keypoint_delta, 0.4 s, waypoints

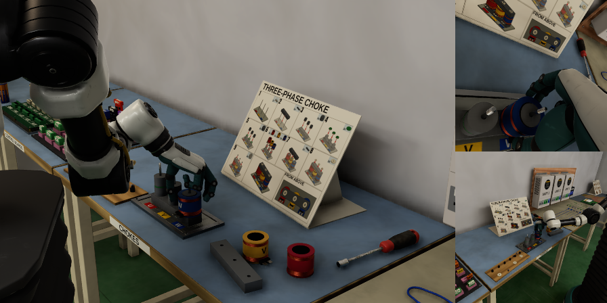R -96 590 1273, 0 100 0, 99 0 11, 61, tips 15 9 124, 24 85 126, 7 85 126, -10 40 62, -22 39 56. Base. Camera 663, 0 35 94, 100 1 0

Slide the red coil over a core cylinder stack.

R500498499495499501504499502t500498500i500502500m500501500r500500503l501500503 B500500500
